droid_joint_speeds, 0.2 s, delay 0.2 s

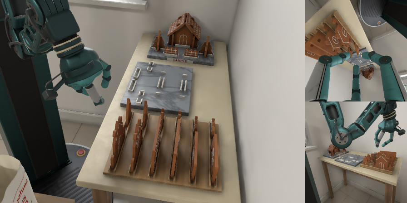R joints 7 4 132 10 -108 -151, 373 44 226, -15 42 -90, -90 33 30, 36, tips 0 -27 153, 23 13 153, -23 13 152. Torso joints 756. Base. Camera 875 -271 658, -54 57 -62, 69 72 5

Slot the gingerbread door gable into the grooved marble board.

[-0.01, -0.02, 0.04, -0.01, -0.01, 0.01, 0.75, 0.000, 0.000, 0.000, 0.000, 0.000, 0.000, 0.000, 0.000, 0.000, 0.000, 0.158, -0.005, -0.33]
